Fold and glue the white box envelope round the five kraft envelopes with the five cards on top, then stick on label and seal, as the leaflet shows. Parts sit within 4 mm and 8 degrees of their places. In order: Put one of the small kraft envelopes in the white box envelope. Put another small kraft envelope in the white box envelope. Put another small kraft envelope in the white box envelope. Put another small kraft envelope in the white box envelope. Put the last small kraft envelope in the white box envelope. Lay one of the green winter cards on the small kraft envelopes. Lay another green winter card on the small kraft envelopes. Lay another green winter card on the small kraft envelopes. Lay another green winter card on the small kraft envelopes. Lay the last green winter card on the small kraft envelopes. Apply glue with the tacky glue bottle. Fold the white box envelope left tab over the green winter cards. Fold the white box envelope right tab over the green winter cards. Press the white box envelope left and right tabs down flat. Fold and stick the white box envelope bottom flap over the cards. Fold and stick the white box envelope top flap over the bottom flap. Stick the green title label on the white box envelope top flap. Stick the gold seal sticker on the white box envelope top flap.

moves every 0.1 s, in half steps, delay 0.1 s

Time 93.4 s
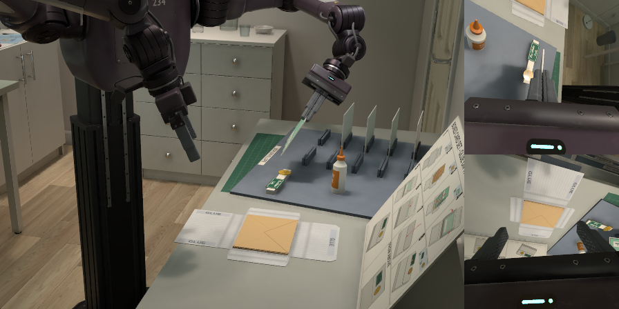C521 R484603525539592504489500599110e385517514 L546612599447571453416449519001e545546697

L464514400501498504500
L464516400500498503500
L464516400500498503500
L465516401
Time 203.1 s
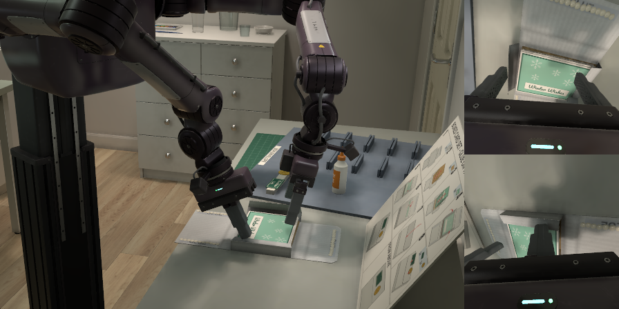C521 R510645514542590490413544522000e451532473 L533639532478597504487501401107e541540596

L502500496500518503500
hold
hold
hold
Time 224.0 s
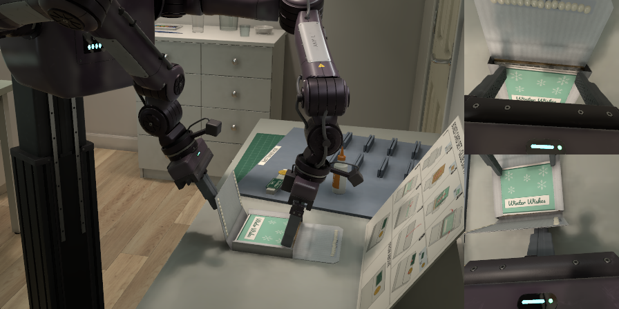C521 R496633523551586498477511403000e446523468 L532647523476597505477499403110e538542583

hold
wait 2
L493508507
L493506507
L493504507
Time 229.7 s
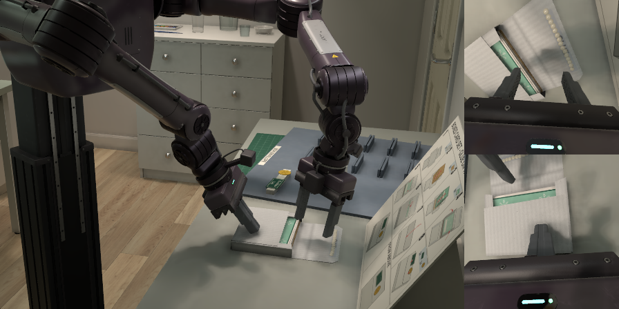C521 R515644519556583504477520405000e444539465 L543641517484599503571514431061e537544580

L520506489509422492500e494502484
L523506490509422492490
L522506491507424493500
L523506492506424492489
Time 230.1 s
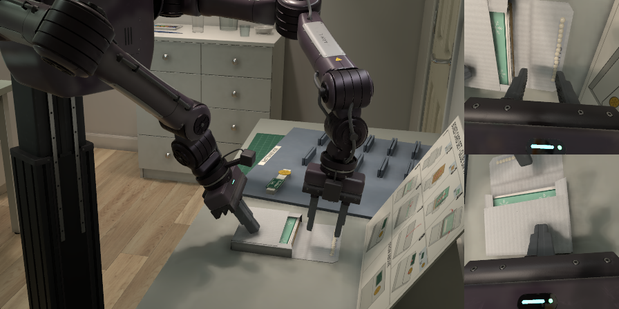C521 R515644519556583504477520405000e444539465 L549643515489599503598512483041e536545578

L523506498506422492500e496504487
L524506499504422493490e496498490
L525504504503422492500
L522506509502422493490
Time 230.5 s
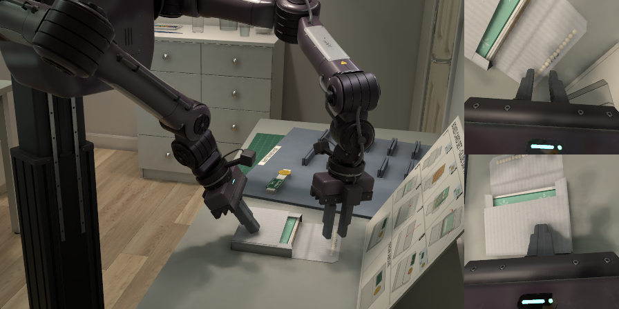C521 R515644519556583504477520405000e444539465 L554644513493600502591506541020e535546576

L522504512502422493500
L521504513502424493490
L518504511500430494500
L515508510499442496500
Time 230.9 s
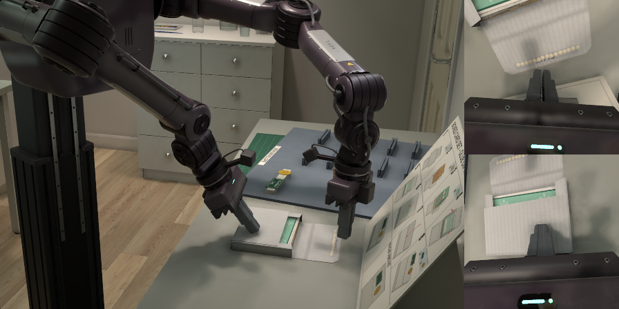C521 R515644519556583504477520405000e444539465 L559645516498600501553500585000e536550579

L510518507500462497500
L504530504501480499500
L500528500500492500500
L499520501
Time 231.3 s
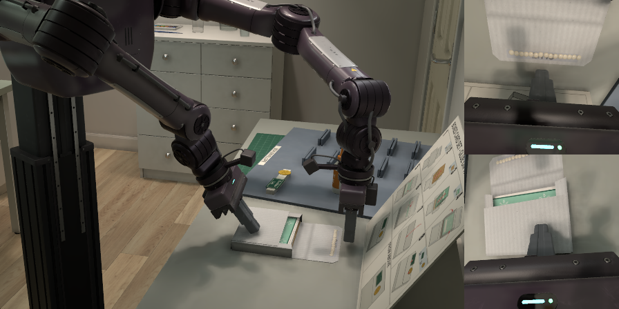C521 R515644519556583504477520405000e444539465 L562649517500600501524499597000e535554580

hold
hold
L493502501
L489500502
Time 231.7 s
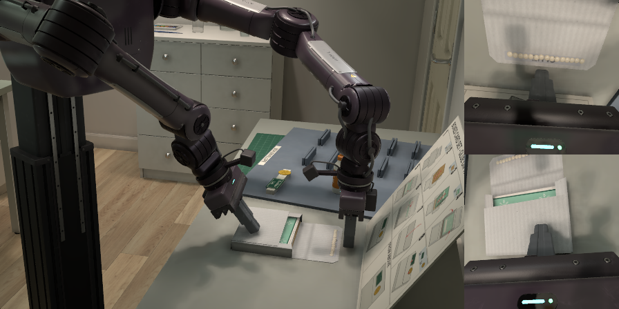C521 R515644519556583504477520405000e444539465 L562651517500600500523500597000e535555580

L483500505500502500500
L483500505
L487500504503500509500
L486500502505500520500
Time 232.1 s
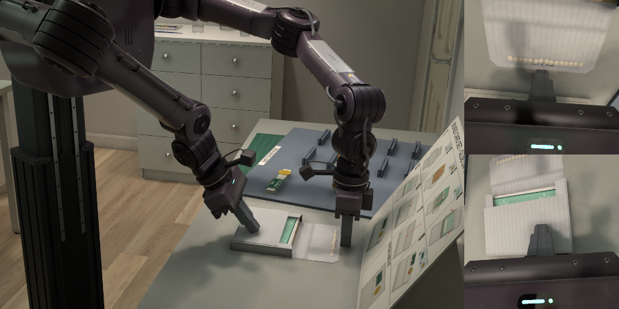C521 R515644519556583504477520405000e444539465 L560651518501600500523500597000e536555582

L487498501506502524500
L489498500505502523500e475494435
L499498499503500506500e488486467
L506500497498500489500
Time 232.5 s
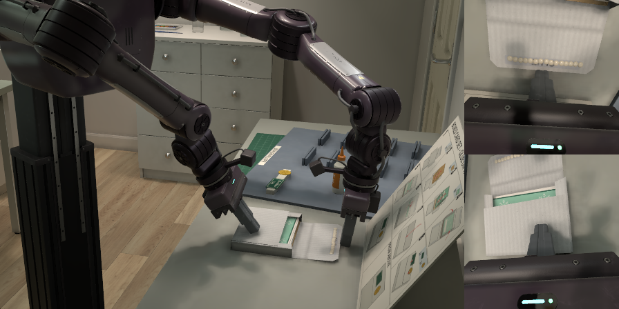C521 R515644520556583504477520405000e444539465 L560651518487599503523500597000e533554573

L507502499495502480500
L503502500495500480500
L490500501496500487500
L484500504499500499500
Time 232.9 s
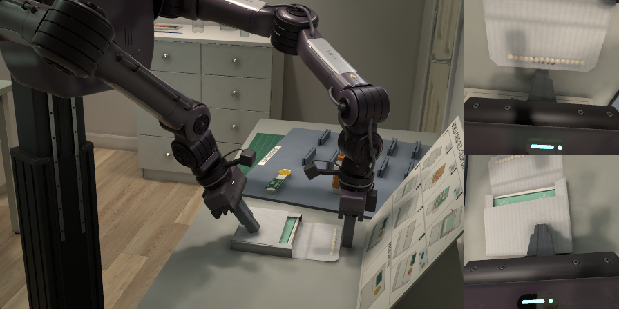C521 R515644520556583504477520405000e444539465 L561651517499600501524500597000e535553579

L489500502503500509500
L489500502506500519500
L489498502506502524500
L489500502506502524500
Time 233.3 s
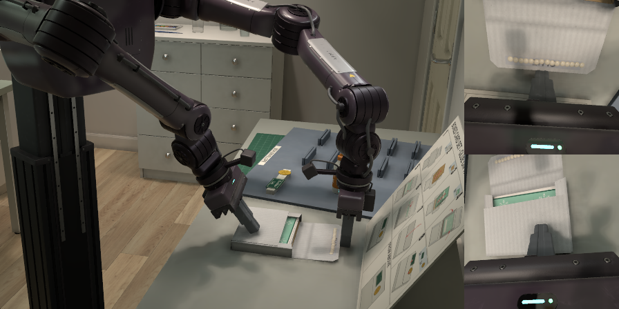C521 R515644520556583504477520405000e444539465 L560651518495600502523499597000e535553578

L487502504506500521500
L487502504505500520500e453510423
L484506504504500519500e452508427
L486502502504500516500e454510439
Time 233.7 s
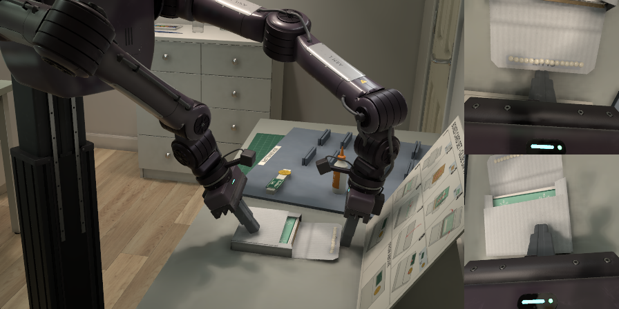C521 R515644520556583504477520405000e444539465 L560651518479598505523500597000e528554565

L486494502502502511500e470506462
L484488504503502506500e493496490
L480480505e517480512
L477472505e529468528
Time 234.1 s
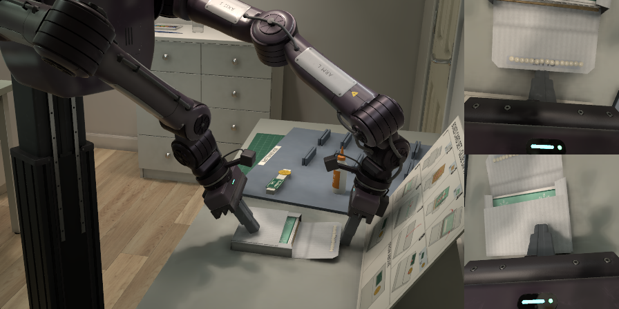C521 R515644520556583504477520405000e444539465 L559650518472596507524500597000e524553558

L473466512498500504500e537466542
L468464519498500507500e535464552
L462466524497500508500e536466557
L457468527497500508500
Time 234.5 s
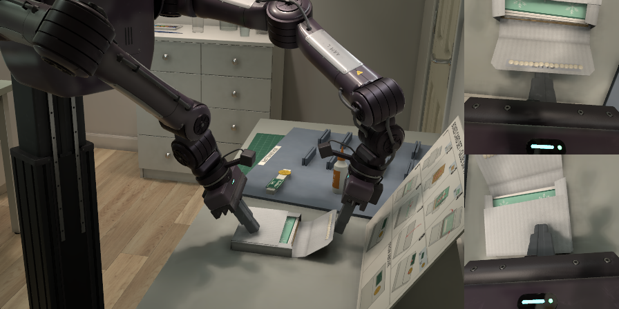C521 R515644520556583504477520405000e444539465 L555643519471595506524501597000e532545568

L454472527497500508500
L454480527496500507500
L455488525494500503500
L458494523496500501500
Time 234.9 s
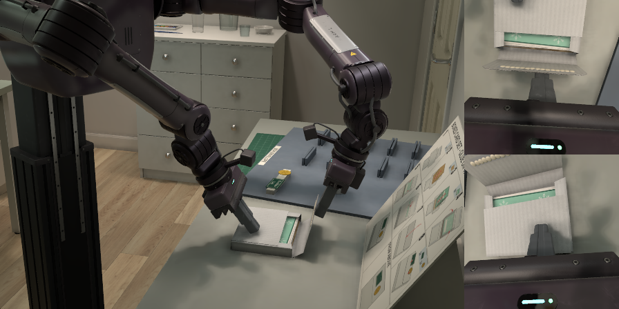C521 R515644520556583504477520405000e444539465 L545637525466594504524505597000e538541583

L461500523494500503500
L464508523494500503500
L468514519
L470518512
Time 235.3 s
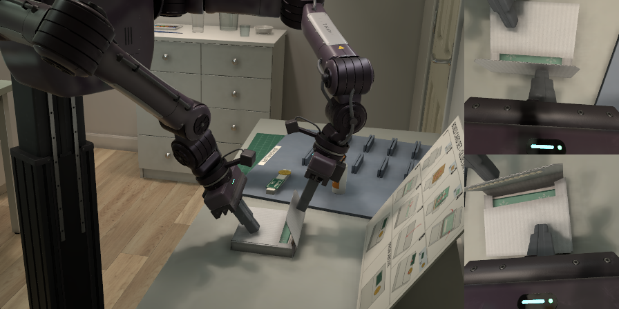C521 R515644520556583504477520405000e444539465 L537637530465594500524509597000e540542595

L473520506
L477520505
L484516504
L491514503
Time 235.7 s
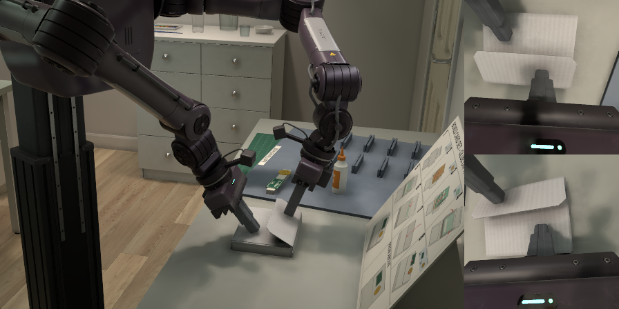C521 R515644520556583504477520405000e444539465 L532642532465594499524509597000e540544597

L496512501
L497512500
L499512501
L499512501
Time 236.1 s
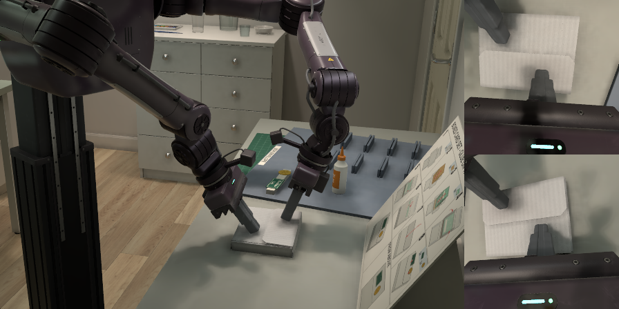C521 R515644520556583504477520405000e444539465 L531644532465594499524509597000e540546597

L500512500
hold
hold
R499502499
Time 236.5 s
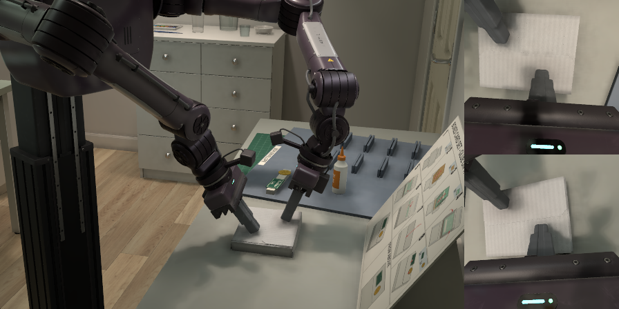C521 R515644520556583504477520405000e444539465 L531644532465594499524510597000e540546597

R499492496499500501500
R502484482493500501500
R508484465489498502500 L499512501
R513488450483498505500
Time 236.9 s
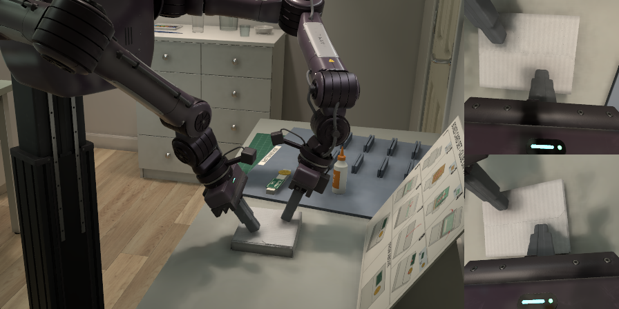C521 R515643518555583502477518404000e444538465 L531644532464593500524509597000e540546597

R515494437479498506500
R506500445481498506500
R497506456486500505500
R494516476491500503500
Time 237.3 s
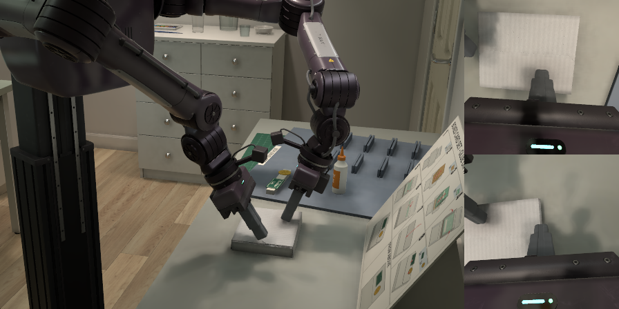C521 R518641506552585492478504403000e445534466 L531644532464593500524510597000e540546597

R497524491e501522499
R499526501e497532497
R498524504e497532497
R500514506 L497508500
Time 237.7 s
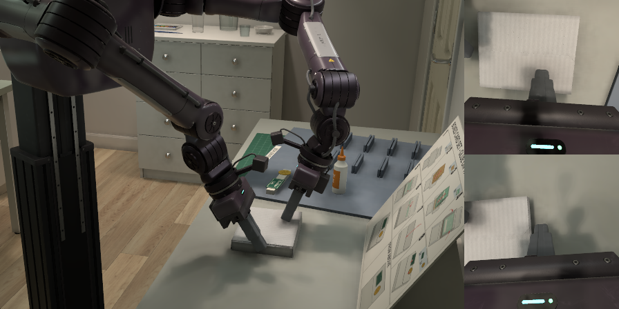C521 R517646503551585488478500402000e445537466 L531644532464593499524510597000e540545597

R500504506 L497504500
R501498504
R497500506
R497500506 L497504500
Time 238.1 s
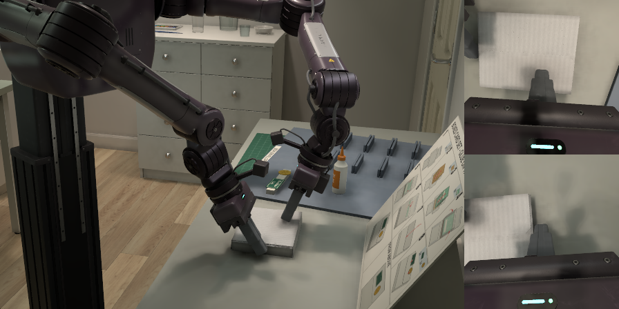C521 R518648504551585488478500402000e445540466 L531644532464593500524509597000e540546597

R498500504
R500498503
hold
R500498503
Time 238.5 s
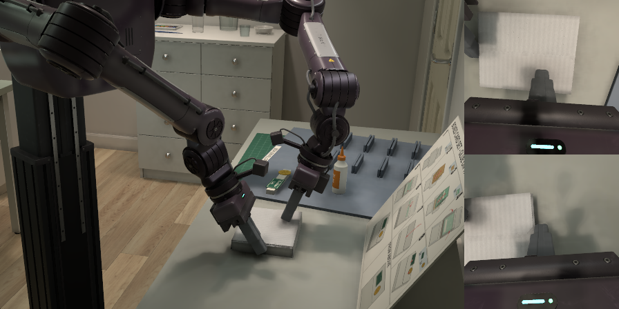C521 R518648505551585488478500402000e445540466 L531644532465594500524509597000e540546597

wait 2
R496496493
R494488481
R488472476
R485458481503504500510
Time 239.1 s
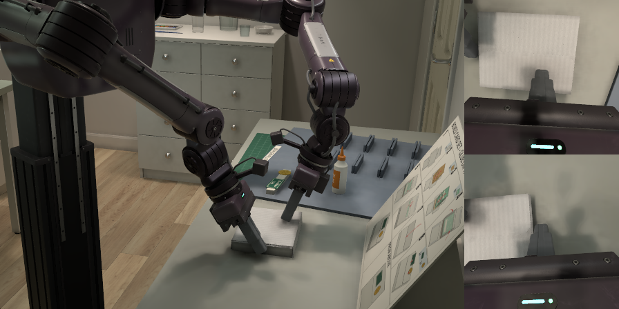C521 R517647503551585488478500402000e444539465 L531644532465594499524509597000e540546597

R483458491513518499500
R479466501526536498521
R473466506535550500500
R470464509541556500533
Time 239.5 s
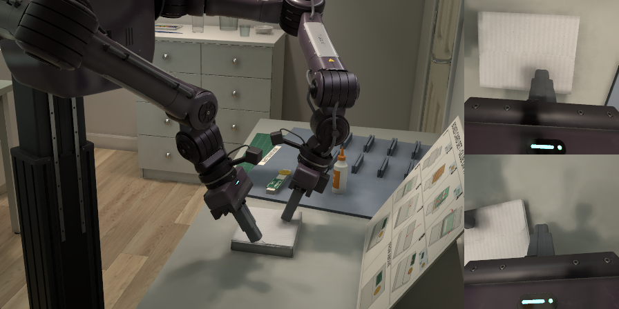C521 R514639501550586490465510407000e438536460 L531644532465594499524509597000e540546597

R470462509544560500500e461508473
R469462507542560502540e464504476
R470462509541562503537
R468464510539562504535
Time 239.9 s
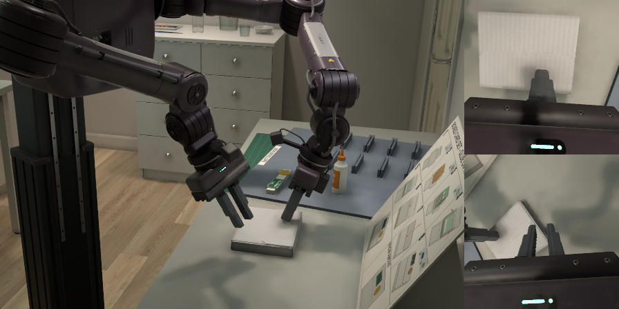C521 R508630503547588497429535439023e430538454 L531644532465594500524509597000e540546597

R470462509541562506500
R470462509541562506518
R468462510539562507500e474498489
R468462510538564508512
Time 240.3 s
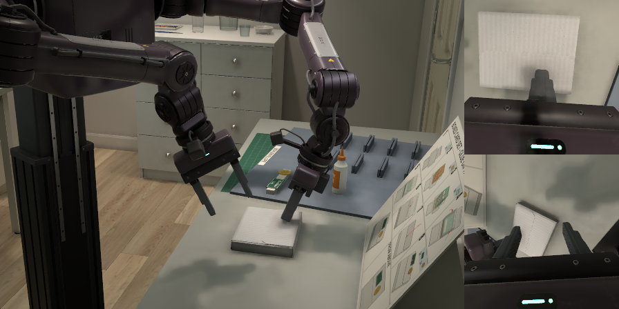C521 R501622505543590503410543490070e422540450 L531644532465594500524509597000e540546597

R470460509538564511500
R469462507538564511513
R470462509536564513500
R468462510535562514510
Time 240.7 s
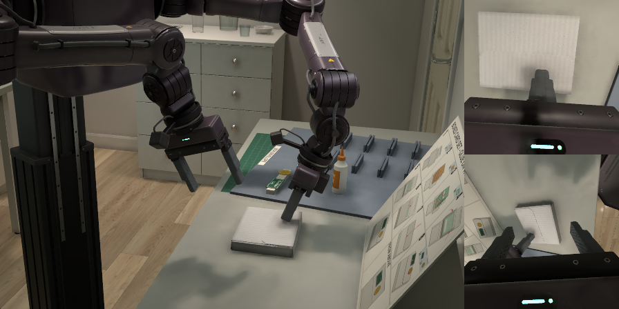C521 R495613507539591509416531545095e417540448 L531644532465594500524509597000e540546597

R471464507532558514500
R474468508529552514505e485492495
R480476508524540511500
R487482507517528506500
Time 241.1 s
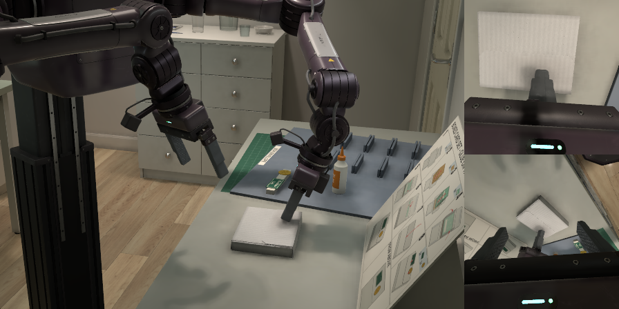C521 R489606508535592516443508582110e412539446 L531644532465594500524509597000e540546597

R493490501508516503500
hold
R499498501
hold
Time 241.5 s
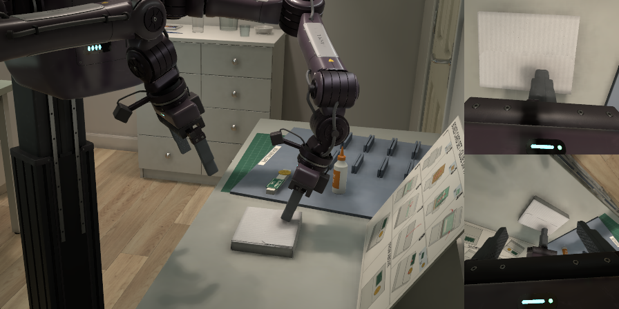C521 R487603509535592518454500589110e410539446 L531644532465594500524509597000e540546597

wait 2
L497494500
L496484498
hold
L499492501
